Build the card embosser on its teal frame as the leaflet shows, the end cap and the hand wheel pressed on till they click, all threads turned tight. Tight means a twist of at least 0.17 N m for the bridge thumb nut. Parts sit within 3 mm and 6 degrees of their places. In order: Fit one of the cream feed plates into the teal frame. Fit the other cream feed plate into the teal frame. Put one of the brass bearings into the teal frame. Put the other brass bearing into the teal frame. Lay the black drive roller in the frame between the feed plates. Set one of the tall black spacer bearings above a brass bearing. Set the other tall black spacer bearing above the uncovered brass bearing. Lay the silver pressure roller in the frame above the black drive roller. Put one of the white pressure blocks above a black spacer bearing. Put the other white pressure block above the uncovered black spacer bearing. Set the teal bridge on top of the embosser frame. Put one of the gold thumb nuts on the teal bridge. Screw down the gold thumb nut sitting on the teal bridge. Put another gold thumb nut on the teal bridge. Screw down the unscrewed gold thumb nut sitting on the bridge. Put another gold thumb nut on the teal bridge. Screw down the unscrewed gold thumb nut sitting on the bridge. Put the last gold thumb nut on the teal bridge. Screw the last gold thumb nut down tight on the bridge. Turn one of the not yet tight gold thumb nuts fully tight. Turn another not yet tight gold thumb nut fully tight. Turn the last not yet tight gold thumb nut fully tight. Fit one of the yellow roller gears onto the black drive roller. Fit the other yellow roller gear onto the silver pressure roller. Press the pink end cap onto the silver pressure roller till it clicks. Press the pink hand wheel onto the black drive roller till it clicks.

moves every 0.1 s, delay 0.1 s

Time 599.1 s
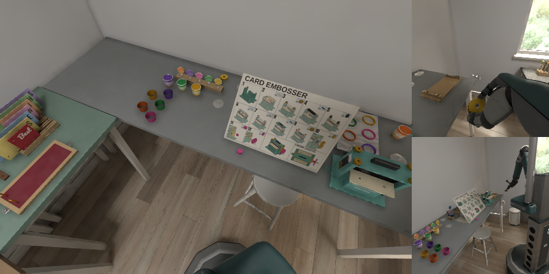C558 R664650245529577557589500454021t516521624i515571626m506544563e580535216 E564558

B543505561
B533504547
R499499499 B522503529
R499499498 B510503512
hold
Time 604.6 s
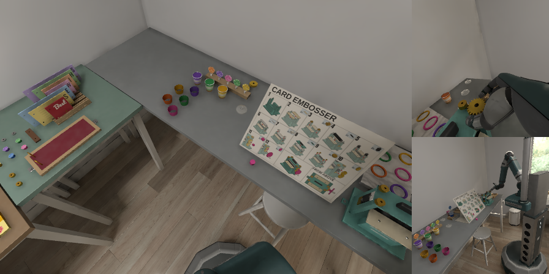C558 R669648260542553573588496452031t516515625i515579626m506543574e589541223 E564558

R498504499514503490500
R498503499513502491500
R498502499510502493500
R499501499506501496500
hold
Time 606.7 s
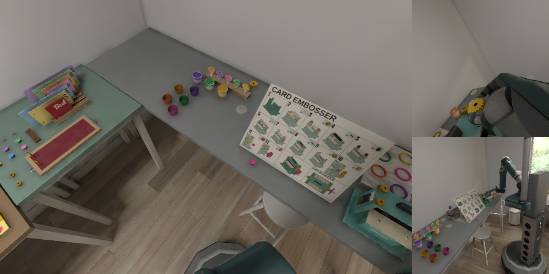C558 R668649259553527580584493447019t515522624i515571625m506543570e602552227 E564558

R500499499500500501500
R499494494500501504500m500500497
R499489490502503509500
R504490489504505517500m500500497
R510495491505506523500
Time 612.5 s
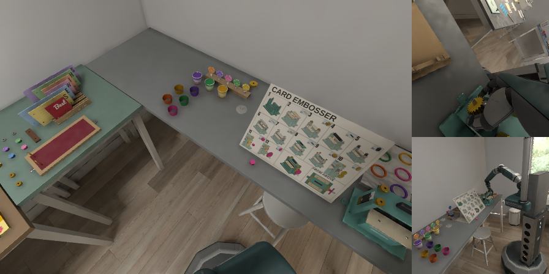C558 R677670263499590543448536422030t515516624i515577625m506544570e615571235 E564558

hold
Rm500500502
hold
R501500499m500500501
R507500494501500500500m500500501
R514500489502500499500
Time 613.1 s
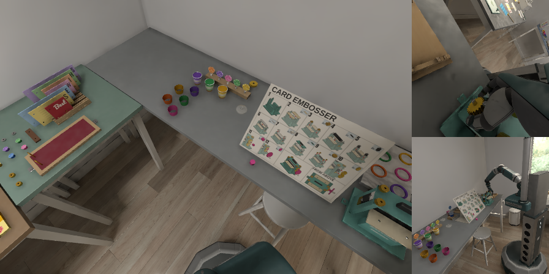C558 R677670262499590543449536422029t515516624i515577625m506544574e615571235 E564558

R516500487502500498500
R514500488
R508500493501500499500
R503500497
hold
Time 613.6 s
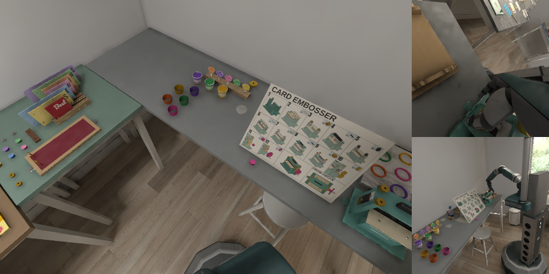C558 R683670257501589545449539423029t515516624i515577625m506544575e618574232 E564558

hold
hold
hold
R500500501
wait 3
E496499
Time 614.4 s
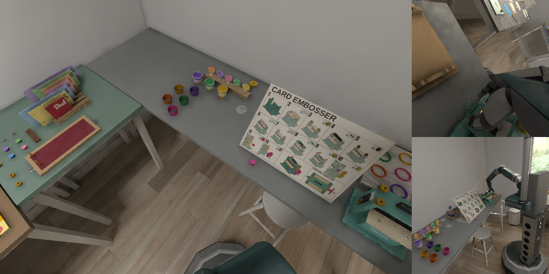C558 R683670257501589545449539423029t515516624i515577625m506544575e618574232 E564558

E484498
E464495
E439493
E414489
E390486
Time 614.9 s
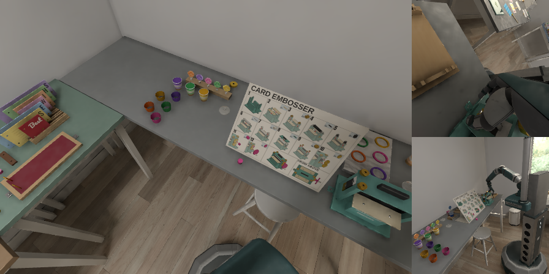C557 R674671295491589544467540414029t515516624i515577625m506544575e615574257 E552556

E368484
E350482
E335480
E324478
E318477
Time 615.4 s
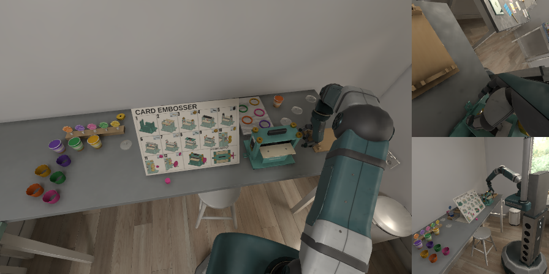C552 R594672392465589529529539413029t515516624i515577625m506544575e574576324 E512552

E316477
E318478
E324479
E335480
E350481
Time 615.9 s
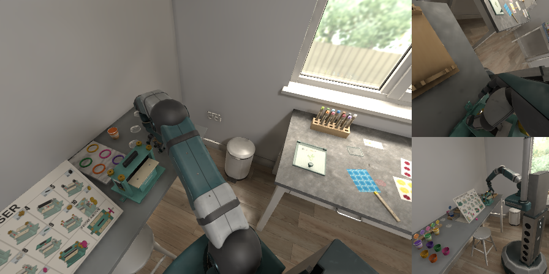C544 R408675391458589484590540482029t515516624i515577625m506544575e456578340 E452544

E368483
E389486
E413489
E439493
hold
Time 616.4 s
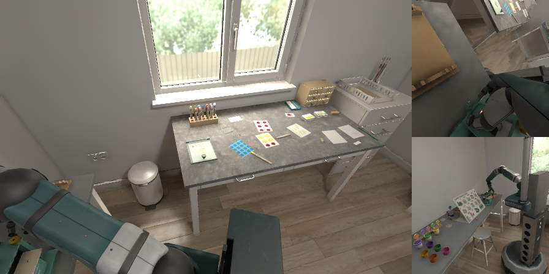C540 R337676319473589464586539532029t515516624i515577625m506544575e405580300 E420540

hold
hold
hold
hold
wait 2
R500483501t500497500i500504500
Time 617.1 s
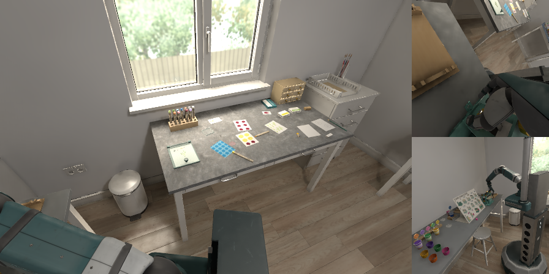C540 R330676305476589462583540539029t515516624i515577625m506544575e399580292 E416540

R500466504
R501456514500500502500i500503500
R503457525499500504500
R504466538499500505500
R506477547499499507500
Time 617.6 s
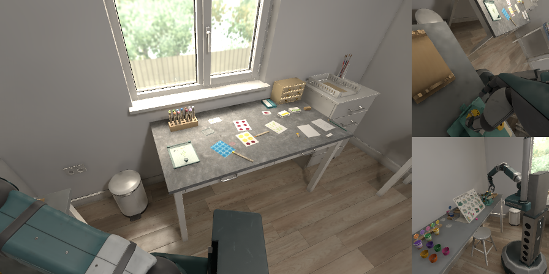C540 R331658312472588461581543539034t515513624i515581625m506544575e404573294 E416540

R508485552500499508500
R510488553500499508500
R512489552501499507500
R513490551502500507500
R515490551502500507500
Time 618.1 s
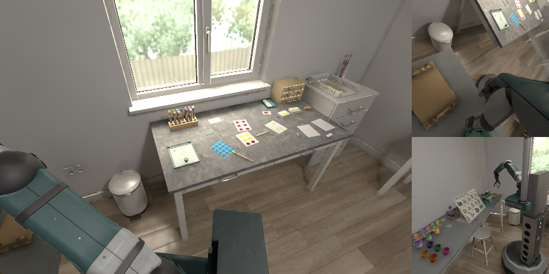C540 R335650340461583461574553540034t515513624i515581625m506544575e412568305 E416540

R518489550503499507500
R520489549503499507500
R521490548504499506500
R523490548504499506500
R525490547505499506500
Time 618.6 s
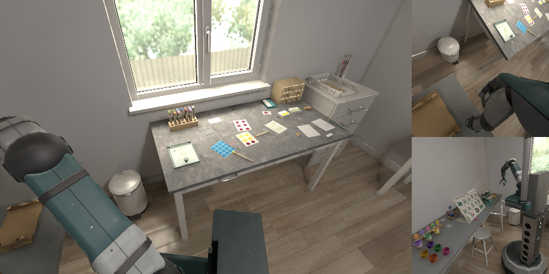C540 R347644369451580465566560545034t515513624i515581625m506544575e423564317 E416540

R527490546505499505500
R528490545505499504500
R530490545505499504500
R532490544506499504500
R534489542506499504500
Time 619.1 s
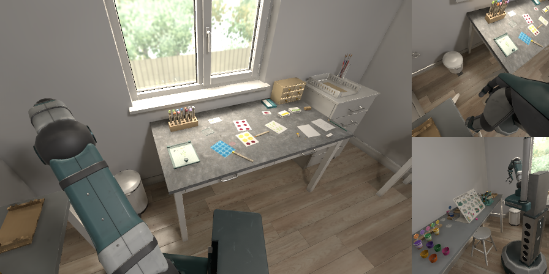C540 R360639391446579470561561552034t515513624i515581625m506544575e430563323 E416540

R535489541507499503500
R537490540507499503500
R538491539507499502500
R539490538507499502500
R541490536507499501500
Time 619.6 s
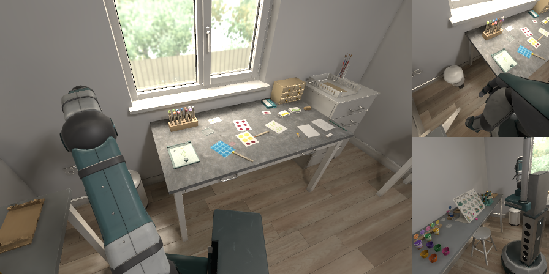C540 R379634413443579479556557560034t515513624i515581625m506544575e440561328 E416540

R542490534507499501500
R543490533507499500500
R545490532507500500500
R546490531508500500500
R547490529508499499500
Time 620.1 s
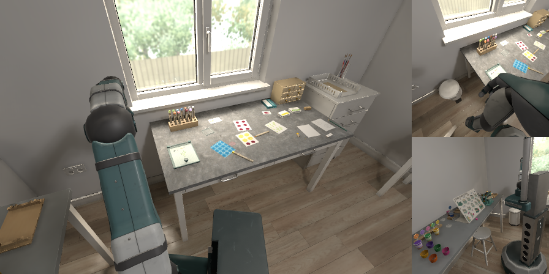C540 R402629431443581488555549568034t515513624i515581625m506544575e450560333 E416540

R548490527507499498500
R548490525507500498500
R549491524508500498500
R550491522508500497500
R551490520507499496500
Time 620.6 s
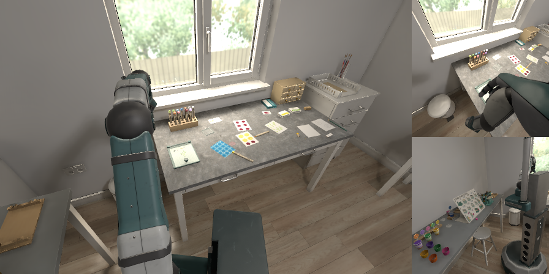C540 R427624445446584499556537574034t515513624i515581625m506544575e459559335 E416540

R552490519507500496500
R552490517507500496500
R552490515507500495500
R553490514507500495500
R554490512507500495500
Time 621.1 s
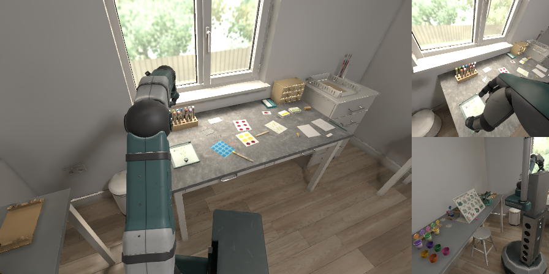C540 R454618454452587509558523578034t515513624i515581625m506544575e469559336 E416540

R554490510506500494500
R554491508506501494500
R553491507506501494500
R553491505506501494500
R550492503505501494500
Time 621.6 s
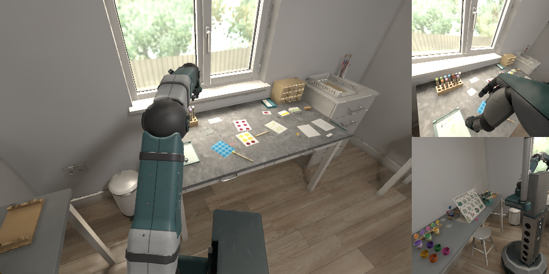C540 R485613460463591521560506580034t515513624i515581625m506544575e480558336 E416540

R538494501503500495500
R524496501502500496500
R512498501
hold
hold
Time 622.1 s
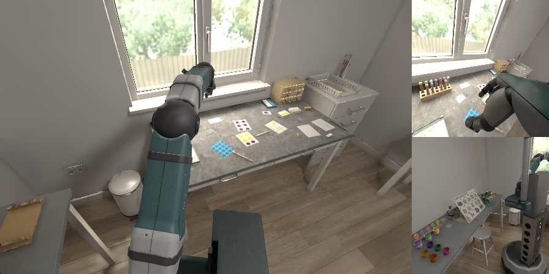C540 R496611460468592524561500579034t515513624i515581625m506544575e484559335 E416540

R500500499
hold
hold
hold
B499500504
B496500512
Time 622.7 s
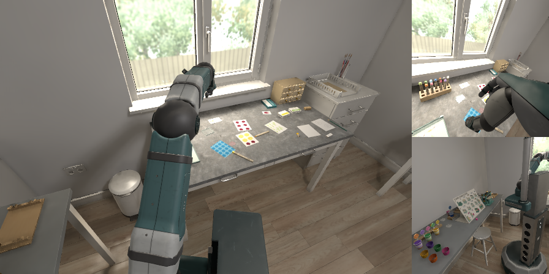C540 R497611460468592524561500579034t515513624i515581625m506544575e484559335 E416540

B493500523
R500500500 B490500532
R499500500 B488500540
B485499548
B483499556
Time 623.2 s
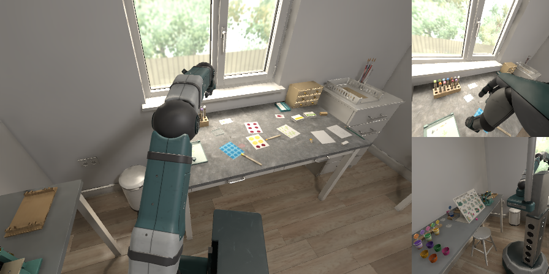C540 R496611460468592524561500579034t515513624i515581625m506544575e484559335 E416540

R500500500 B480499562
B479499567
R499500500 B477498572
B476498577
B475498580
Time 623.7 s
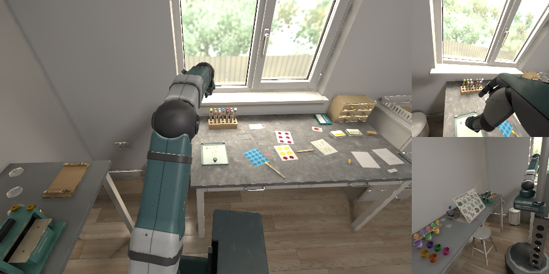C540 R496611460468592524561500580034t515513624i515581625m506544575e484559335 E416540

B474498581
B474498583
B474498584
B474498584
B474498581
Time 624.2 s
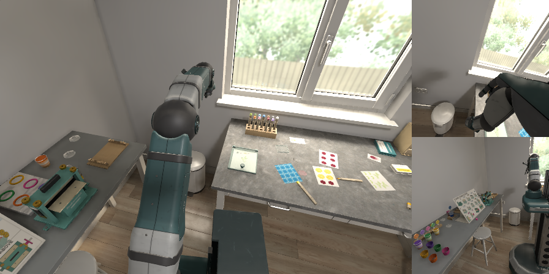C540 R496611460468592524561500580034t515513624i515581625m506544575e484559336 E416540

B475498578
B476498575
B478498570
B480498565
B482499557
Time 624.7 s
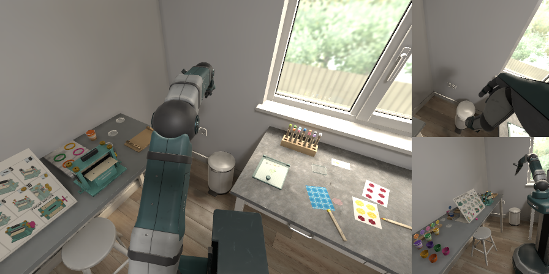C540 R496611460468592524561500580034t515513624i515581625m506544575e484559336 E416540

B484499550
R500500500 B486499544
B489499536
R500500500 B492499527
B495499518
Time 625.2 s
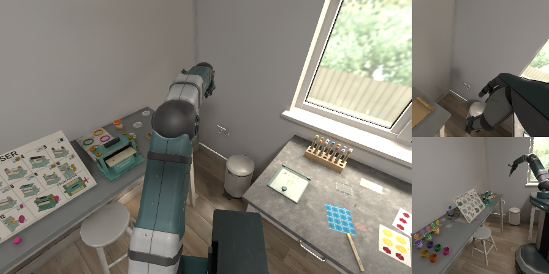C540 R496611460468592524561500580034t515513624i515581625m506544575e484559335 E416540

R501499500 B497499509
B501499504
B508499505
B515499511
B522500518
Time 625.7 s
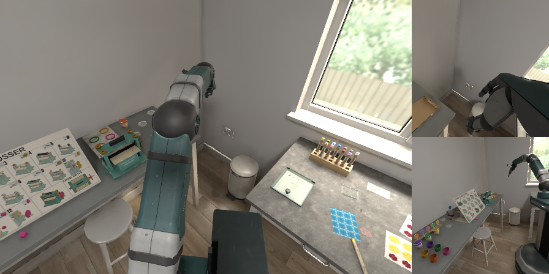C540 R496611460468592524561500579034t515513624i515581625m506544575e483559335 E415540

B529500525
R499500500 B536500528
B543501532
B548502538
B553502541
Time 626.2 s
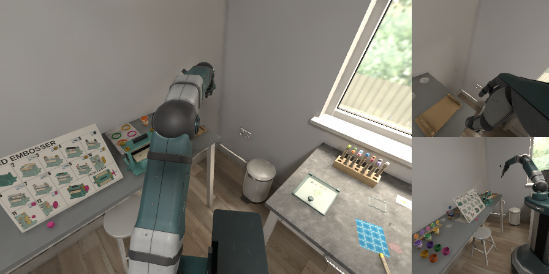C540 R496611460468592524561500580034t515513624i515581625m506544575e483559335 E416540

B558502543
B562503545
R498500500 B566504549
B570504549
B572504549
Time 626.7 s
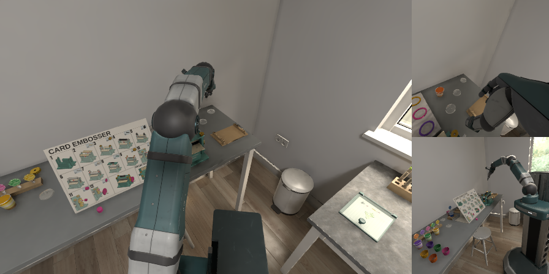C540 R496611460468592524561501580034t515513624i515581625m506544575e488559335 E416540

B573504549
B574504550
B575504549
B574504549
B573504548
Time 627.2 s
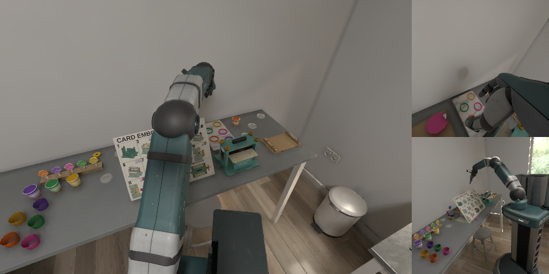C540 R496611460468592524561500580034t515513624i515581625m506544575e484559335 E416540

B571504546
B568504544
B565504541
B561503539
B557503535
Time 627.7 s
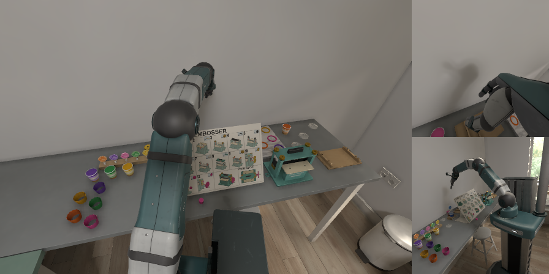C540 R496611460468592524561500580034t515513624i515581625m506544575e484559335 E416540

B552503533
R501499499 B546502529
B539502524
B534502520
R501500500 B527501516
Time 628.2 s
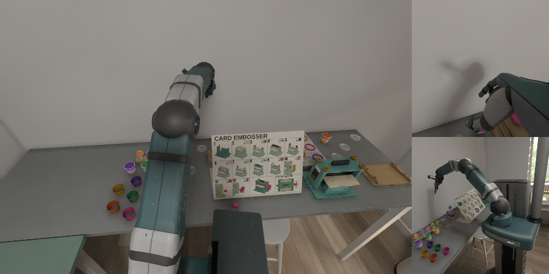C540 R496611460468592524561500579034t515513624i515581625m506544575e484559335 E416540

R501500500 B521501510
B513501507
B506501504
R500500500
hold
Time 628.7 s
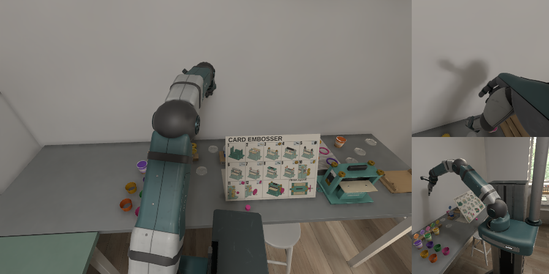C540 R497611460468592524561500579034t515513624i515581625m506544575e484559335 E416540

hold
hold
hold
hold
hold
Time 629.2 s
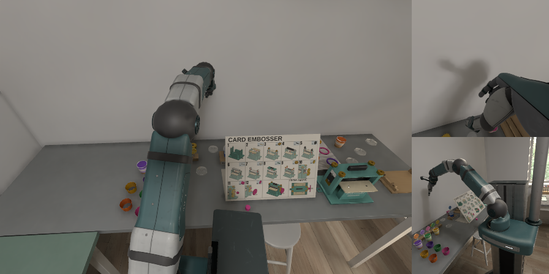C540 R497611460468592524561500579034t515513624i515581625m506544575e484559335 E416540

R499512500 B500500500
R499527501
R499542502
R498550503
R498555502
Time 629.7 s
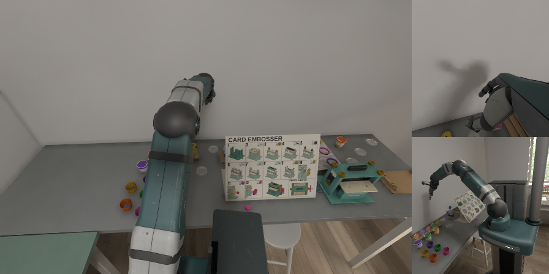C540 R496624461468592524561500580034t515513624i515581625m506544575e484560337 E416540

R498555502
R499554502501500500500
R499550502
R499537501
R499523501
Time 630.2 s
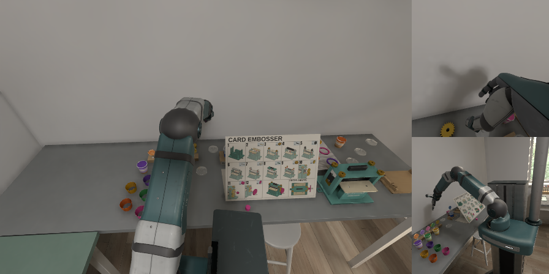C540 R495653462468592524560500580034t515513624i515581625m506544575e485570344 E416540

R500510500
hold
hold
hold
R500500500
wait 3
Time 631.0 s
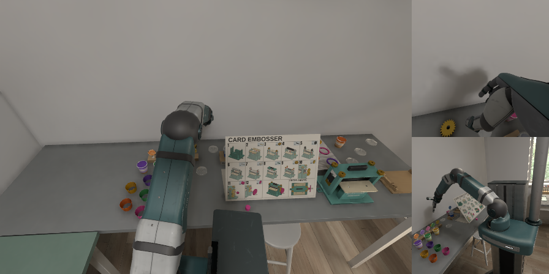C540 R495656462468591524560500580034t515513624i515581625m506544575e485571345 E416540

R485507505500497500500
R471516509500495500500
R467530510500495500500
R471541508500496500500
R482548504500497500500
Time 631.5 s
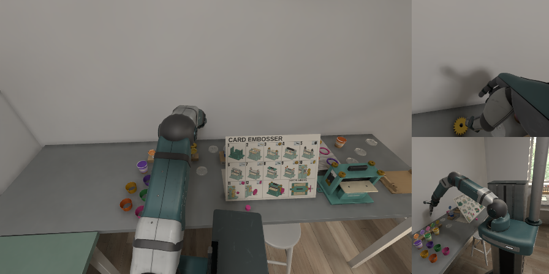C540 R485665465467592522556500583034t515513624i515581625m506544575e482576349 E416540

R491550502
R497541500
R500530499
R500515499
hold
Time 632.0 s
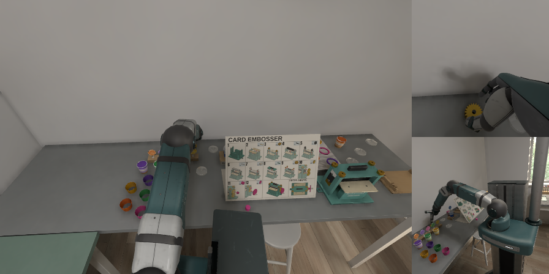C540 R481686466466592522554500584034t515513624i515581625m506544575e480589355 E416540

R500500500
hold
hold
hold
R500499500
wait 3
R500508500
R500515500
